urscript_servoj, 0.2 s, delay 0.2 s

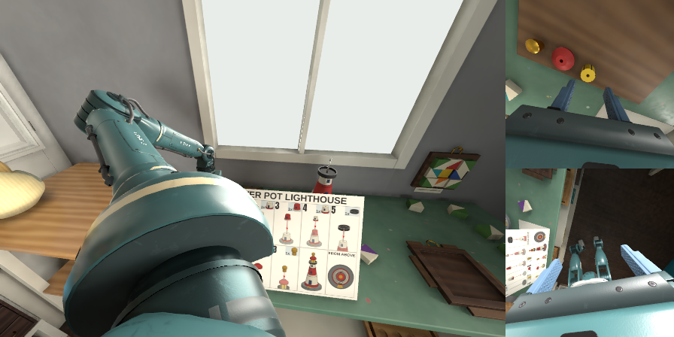R joints 112 28 -73 94 -67 115 -106, 403 -105 442, 0 0 -100, 0 -100 0, 110. L joints 49 119 -93 92 -66 54 33, 132 652 105, -2 -5 -100, 94 -35 0, 53. Torso joints 431. Base. Head 65 31. Camera 67 82 582, 36 78 -52, 91 -42 0
servoj([1.9548, 0.4909, -1.2744, 1.6349, -1.1656, 2.0013, -1.8559]) # right
rq_move(0) # right
servoj([0.8540, 2.0747, -1.6165, 1.6084, -1.1473, 0.9452, 0.5801]) # left
rq_move(132) # left
set_torso([0.431])
set_base([0.000, 0.000, 0.0000])
set_head([1.1405, 0.5464])

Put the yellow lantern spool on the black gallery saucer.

servoj([0.8494, 2.0608, -1.6735, 1.6217, -1.1849, 0.8445, 0.5514]) # left
